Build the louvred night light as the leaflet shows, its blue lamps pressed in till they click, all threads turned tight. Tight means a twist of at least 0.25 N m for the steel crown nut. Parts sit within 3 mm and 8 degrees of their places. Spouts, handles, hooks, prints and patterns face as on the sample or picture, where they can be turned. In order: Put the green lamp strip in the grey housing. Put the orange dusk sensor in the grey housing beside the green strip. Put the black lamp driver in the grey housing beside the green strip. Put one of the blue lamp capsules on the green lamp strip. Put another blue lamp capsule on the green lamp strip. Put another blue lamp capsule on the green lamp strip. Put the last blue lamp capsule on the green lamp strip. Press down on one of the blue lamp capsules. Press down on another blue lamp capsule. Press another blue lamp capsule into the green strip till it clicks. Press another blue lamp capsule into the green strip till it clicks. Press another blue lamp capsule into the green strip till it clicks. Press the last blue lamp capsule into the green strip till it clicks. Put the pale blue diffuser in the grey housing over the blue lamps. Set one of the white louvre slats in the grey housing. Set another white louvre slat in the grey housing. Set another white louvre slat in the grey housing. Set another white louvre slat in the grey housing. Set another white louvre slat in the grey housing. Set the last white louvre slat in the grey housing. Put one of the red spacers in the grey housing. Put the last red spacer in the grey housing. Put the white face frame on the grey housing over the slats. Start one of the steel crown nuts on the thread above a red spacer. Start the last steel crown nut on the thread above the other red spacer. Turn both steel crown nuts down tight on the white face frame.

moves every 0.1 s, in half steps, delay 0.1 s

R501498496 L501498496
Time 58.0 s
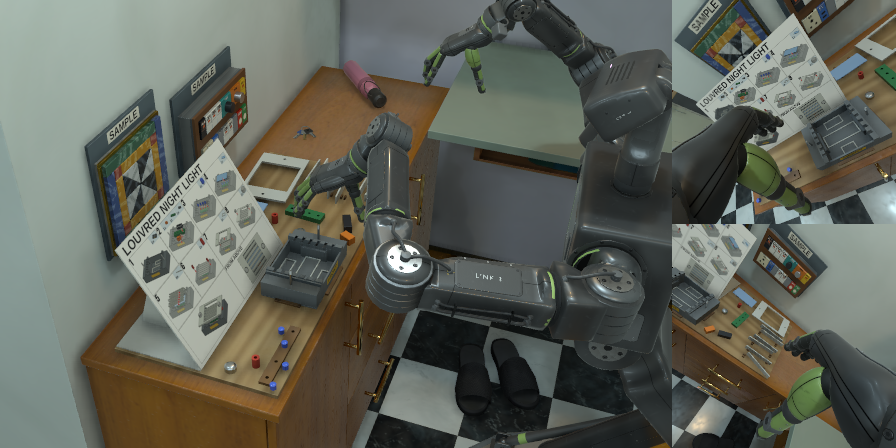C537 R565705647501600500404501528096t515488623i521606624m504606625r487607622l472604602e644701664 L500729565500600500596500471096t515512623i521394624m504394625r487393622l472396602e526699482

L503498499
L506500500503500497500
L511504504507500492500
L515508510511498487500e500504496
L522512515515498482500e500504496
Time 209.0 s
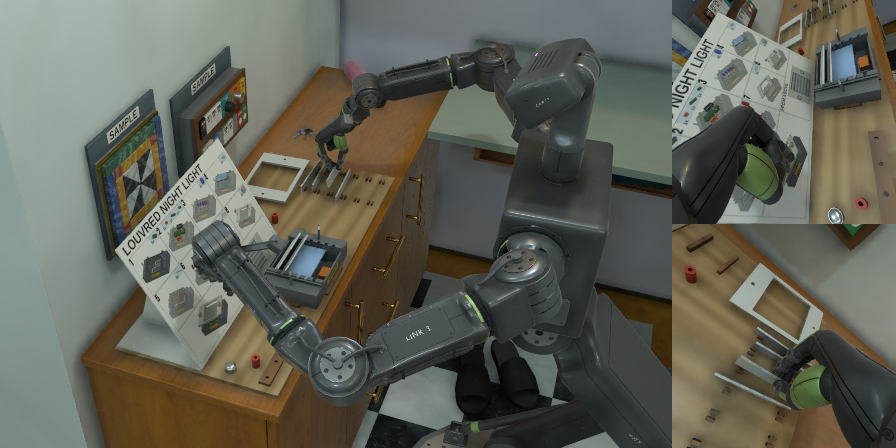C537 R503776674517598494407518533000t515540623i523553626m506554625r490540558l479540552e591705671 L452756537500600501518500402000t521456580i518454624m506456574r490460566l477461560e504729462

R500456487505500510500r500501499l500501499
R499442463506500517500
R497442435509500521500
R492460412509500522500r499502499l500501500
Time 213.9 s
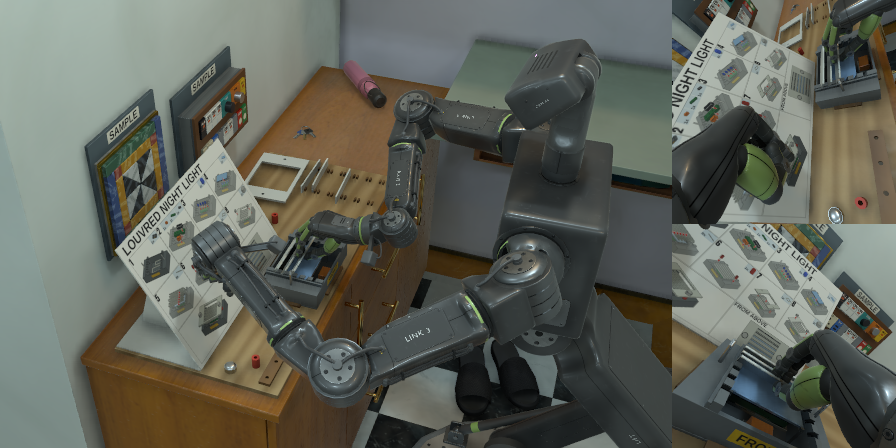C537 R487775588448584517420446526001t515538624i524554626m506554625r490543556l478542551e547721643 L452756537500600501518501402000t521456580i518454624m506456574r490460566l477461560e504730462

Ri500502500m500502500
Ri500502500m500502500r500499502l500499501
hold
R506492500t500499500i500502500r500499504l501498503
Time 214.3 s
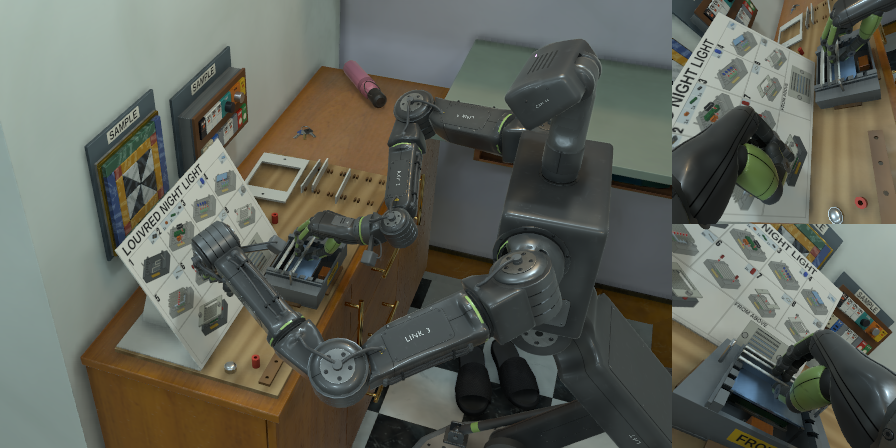C537 R487775588448584517420446526006t515536624i524558626m506558625r490543556l478542551e547721643 L452756537500600501518501402000t521456580i518454624m506456574r490460566l477461560e504730462

R513480499r500499504l501498503
R519468518499500497500t500501500i500498499m500498499r500499508l501498507e514476520
R520464550497500490500t501507498i499495498m500496498r500499505l501500504e539456551
R521462576495500485500t500503499i499498499m500498499r500499504l500500504e563446571
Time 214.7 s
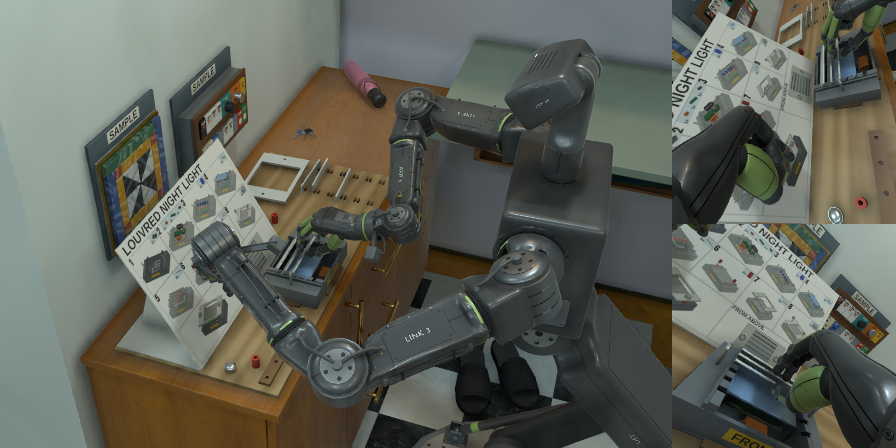C537 R489771589449584517420446527008t515536624i524559625m506559625r490541562l478539555e548719645 L452756536500600501518501402000t521456580i518454624m506456574r490460566l477461560e504730462

R521462591494498483500t501509497i499496499m500496498r500500499l500501500e585448576
R523464598494498481500t501513495i499494498m499494497r500500497l500500497e599452573 Le499500502
R522470600494498481500t502514494i499493497m499493497l501501497e606458565
R522478600494498481500t501510496i499494498r500500497e606470553
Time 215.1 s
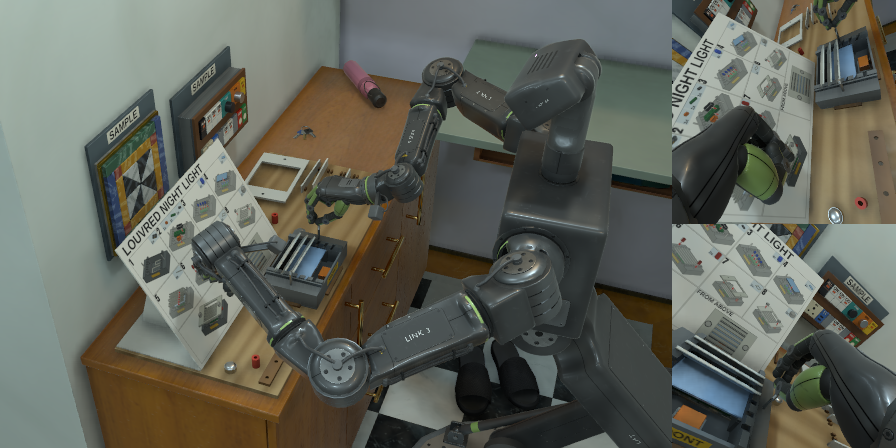C537 R493764607460591513414458528000t516544621i523554624m506554623r490540564l478539558e565708660 L452756537500600501518501402000t521456580i518454624m506456574r490460566l477461560e504730462

R522486600494498481500t499490504i501504502m501505503r500500502l501499503e602480540
R522494602494498481500r500500502e594486529
R522498602496498482500e584490521
R520506599496500482500t500496501r500500502
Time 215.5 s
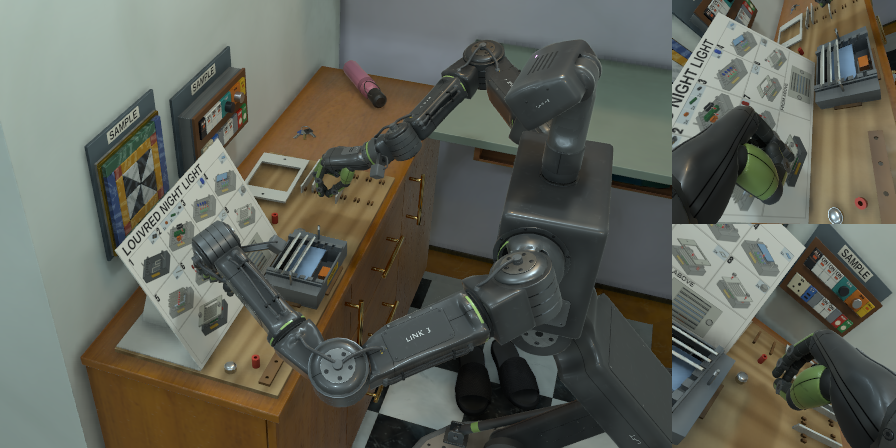C537 R498762628473596508408472528001t515540623i524556625m506556624r490540564l479539558e587703670 L452756537500600501518501402000t521456580i518454624m506456574r490460566l477461560e504730462

R520516599494500481500
R519530597494498481500
R519540592496498482500
R518544584496498482500
